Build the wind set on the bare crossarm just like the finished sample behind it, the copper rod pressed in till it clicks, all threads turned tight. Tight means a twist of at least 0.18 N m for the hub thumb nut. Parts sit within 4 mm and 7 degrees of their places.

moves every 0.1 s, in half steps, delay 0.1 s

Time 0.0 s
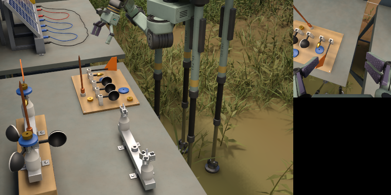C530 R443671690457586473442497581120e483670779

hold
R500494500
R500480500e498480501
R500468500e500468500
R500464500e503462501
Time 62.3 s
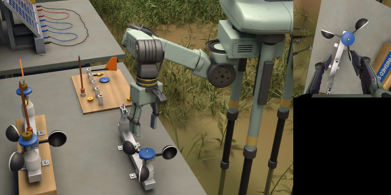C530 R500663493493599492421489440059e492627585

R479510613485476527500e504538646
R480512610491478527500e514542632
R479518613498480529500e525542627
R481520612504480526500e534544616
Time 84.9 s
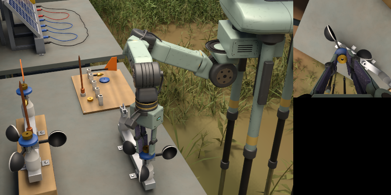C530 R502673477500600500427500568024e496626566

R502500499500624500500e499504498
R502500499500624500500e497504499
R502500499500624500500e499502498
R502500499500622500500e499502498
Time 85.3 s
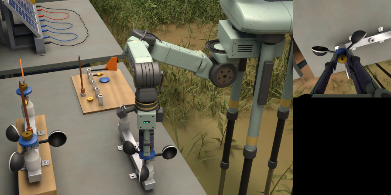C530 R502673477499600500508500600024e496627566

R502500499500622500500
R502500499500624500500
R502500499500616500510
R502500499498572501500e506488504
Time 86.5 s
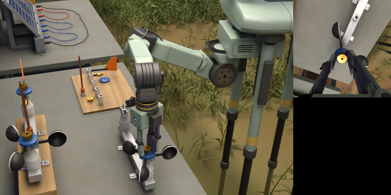C530 R503673477500600500567500574034e497625566

R500500500500376500500
R500500500500378500500
R502500499500376500500
R499500498502378499500
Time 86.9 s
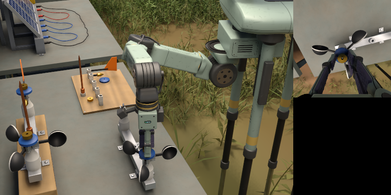C530 R503673477499600500483500599034e494631565

R499500498502378499500e493528488
R500500500500378500500
R503502501500374500500e498504501
R503500501500376500500
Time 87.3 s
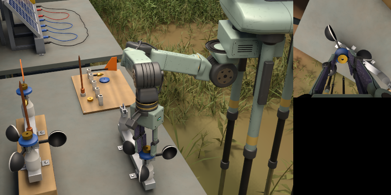C530 R503673477500600500413500548034e493636563

R500500500500378500500
R500500500500378500500e501496502
R500502500502374499500
R501498502502378499500
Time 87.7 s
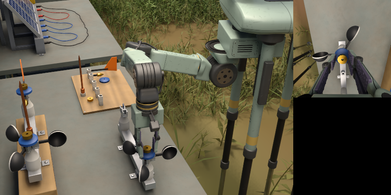C530 R503673477499600500408499461034e493636563

R500500500499378498500e501496502
R498502501500376500500
R498500501500378500500e499502498
R500500500500376500500e501492502
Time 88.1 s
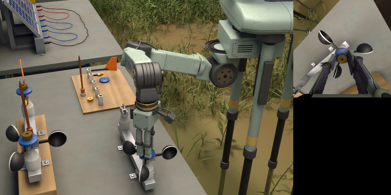C530 R503673477500600500472500404034e493636563

R500500500500378500500
R501498502500384500486
R500500500500426500500
R500502500500472500500
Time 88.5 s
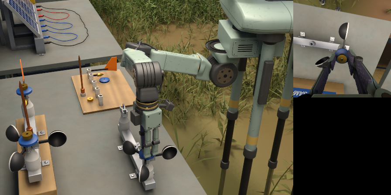C530 R503673477500600500553500415032e492637563

R500500500
hold
hold
R502500499500508500500
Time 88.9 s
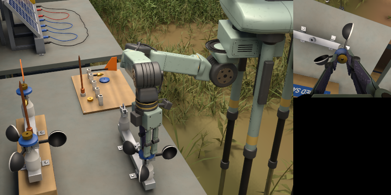C530 R502673477500600500557500418024e492638563

R502500499500550500500
R502500499500596500500
R501500497500620500500e509470507
R501500497500624500500
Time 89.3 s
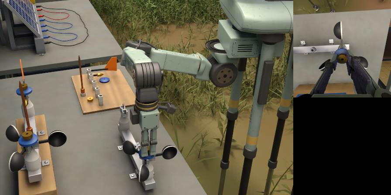C530 R502673477500600500516500401024e493636564

R501500497500626500500
R501500497500626500500
R501500497500624500500
R501500497500626500500
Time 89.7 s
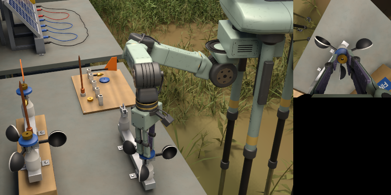C530 R503673477500600500433500426024e495630565

R501500497500626500500e504490500
R499500498500626500500
R499500498500626500500e499504498
R499500498501624502500e499502498
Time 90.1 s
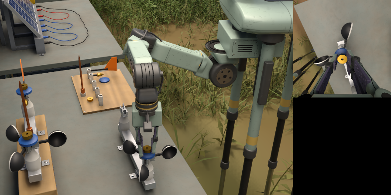C530 R503673477500600500400500507024e496626566

R501500497501622502500e499502498
R500500500500624500500e500500500
R500500500500624500500e503496501
R500500500500624500500e498502501
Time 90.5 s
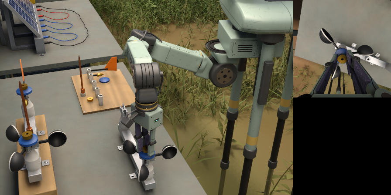C530 R502673477500600500444500583024e496627565

R502500499501622502500
R502500499501624502500e499504498
R502500499500624500500e500504500
R502500499500624500500
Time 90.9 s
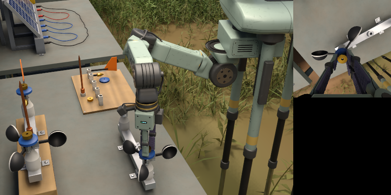C530 R502673477499600500530500596024e496626566

R502500499500622500500e506484504
R502500499500614500510e499500503
R502500499500576500500
R502500499500530500500
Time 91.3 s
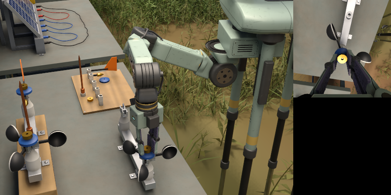C530 R502673477500600500591500542027e497625566

hold
hold
hold
R500500500500450500500
R500500500500402500500
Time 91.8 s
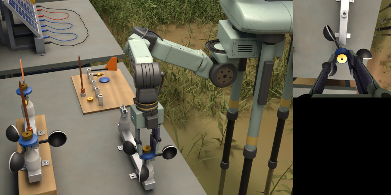C530 R503673477500600501593500537034e497624566

R500502500500380500500
R499500498500376500500
R500500500500378500500e488534492
R500500500500378500500
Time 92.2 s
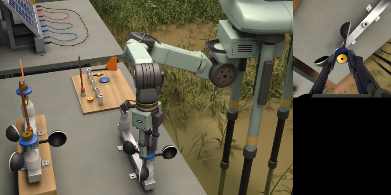C530 R502673477500600500539500592034e495630565

R500502500500376500500
R500500500502378499500
R502500499502376499500
R500500500500376500500e500500500
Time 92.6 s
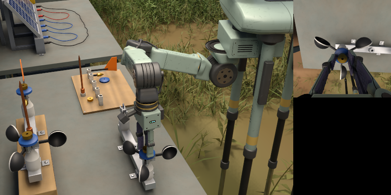C530 R503673477500600500453500588034e493635563

R500500500500376500500
R500500500500378500500e500500500
R502500499499376498500e501494502
R501502502500378500500
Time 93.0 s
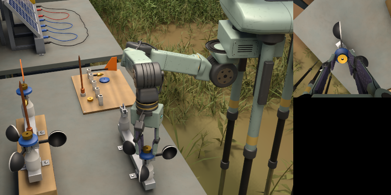C530 R503673477500600500402500517034e493636563

R501500502500378500500
R500500500500376500500e502494499
R500502500500378500500
R501500502500378500500
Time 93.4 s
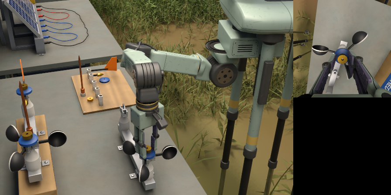C530 R503673477500600500424500434034e493636563

R500500500502376499500e502496499
R497500499502378499500
R500500500500376500500
R500502500500376500500e500496506
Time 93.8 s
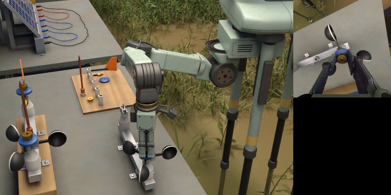C530 R503673477500600501504501400034e493636563

R498502501500376500500
R498500501500376500500
R500500500500376500500
R499500498500386500481
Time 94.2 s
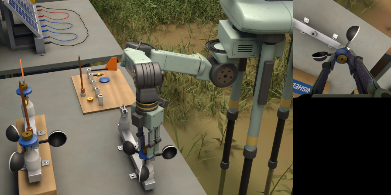C530 R503673477500600500580500441034e492637563

R502500499502428499500
hold
R500502500500496500500
hold
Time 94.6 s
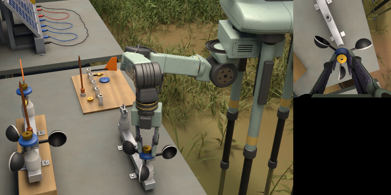C530 R502673477500600501600500491026e492640562

hold
hold
hold
R502500499500510500500
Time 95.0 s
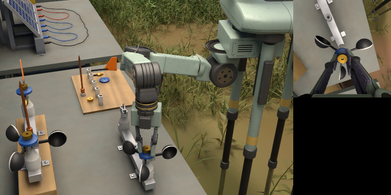C530 R502673477500600500600500492024e492640562

R502500499500550500500
R502502499500596500500
R502502499500620500500
R504502499500626500500
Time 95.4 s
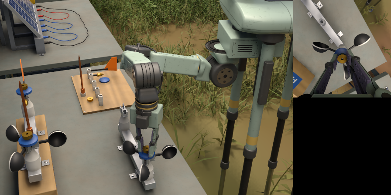C530 R502673477500600501591501459024e492638562

R504502499500624500500
R504502499500624500500
R502502499500624500500e510466509
R501502497500626500500
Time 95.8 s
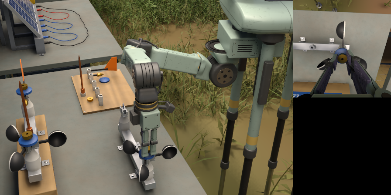C530 R502673477500600501525500403024e493634564

R503502497501624502500
R503502497501626502500
R501502497500624500500e504490500
R501502497498624501500e501498502
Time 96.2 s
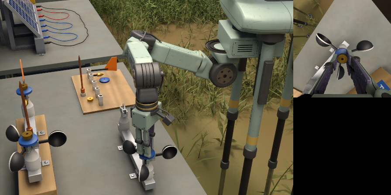C530 R503673477500600501439500420024e496627565

R501502497498626501500e497508497
R501502497500624500500e499502498
R501502497500626500500
R499502498500624500500e500500500
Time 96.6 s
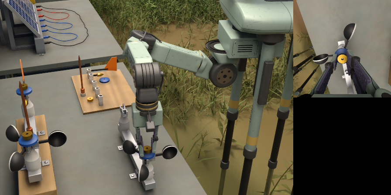C530 R503673477500600500400500498024e496627565

R499502498500622500500
R499502498500622500500e497508499
R500502500501622502500e499502498
R500502500500616500500e500500500
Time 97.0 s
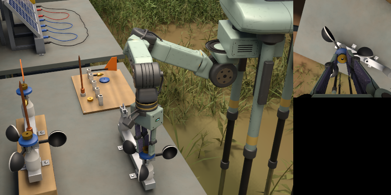C530 R502673477500600500436500577024e496626566

R500502500500574500500
R500502500500528500500
hold
hold
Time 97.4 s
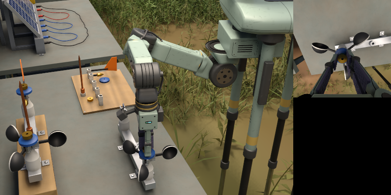C530 R502673477500600500486500599024e496626566

R500502500500536500500e497508497
R500502500500574500500e494514496
R500502500500590500500
R502502499500584500500
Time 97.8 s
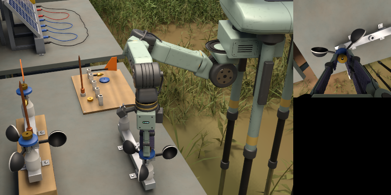C530 R502673477500600500512500599024e496627566

R502502499500556500500
R502502499500522500500
hold
hold
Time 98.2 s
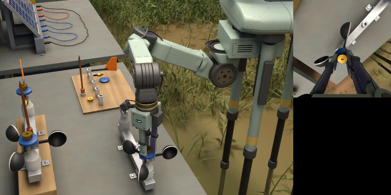C530 R502673477500600500550500586024e497625566

R502502499500528500500e490522495
R502502499500558500500
R502502499500572500500
R503502497500568500500e505490502
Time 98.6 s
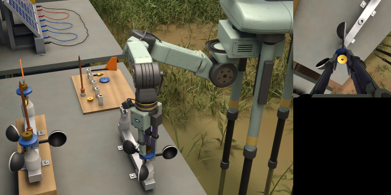C530 R502673477500600501566500575024e496627566

R501502497500542500500
hold
R501502497
hold
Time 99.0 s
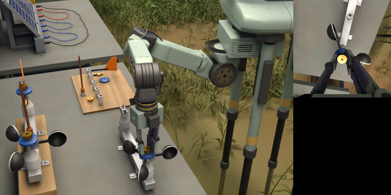C530 R502673477500600501586500551024e496625566

R501502497498504501512
hold
hold
hold
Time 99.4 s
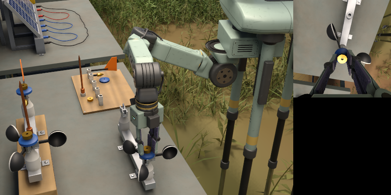C530 R502673477499600500587501550030e496625566

R500496500
R500476500
R500454504500498500500
R490444530500496500500
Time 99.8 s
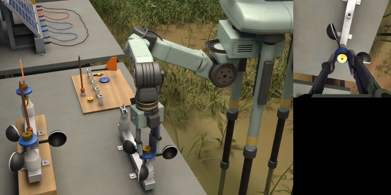C530 R502671477499600500587501549036e497624566

R480446559498494501500
R469462587494488507500
R464476602490482512496e486496621
R462488607487478516500e486514632
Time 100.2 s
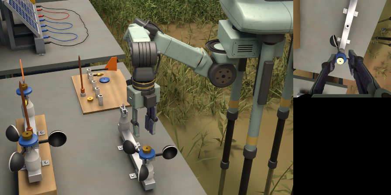C530 R499661488497600498584504554036e497619578

R460494609488476520500e484540630
R460498609490474523500e490550624
R460502607492474524500e504544623
R460504609497476525500e519536621
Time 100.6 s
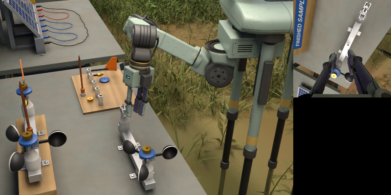C530 R491659511484598487572521566032e494626605

R460504609501478525500e535524619
R460506609505478524500e544522614
R462508609509478522500e545530601
R460510609514478520500e546534592
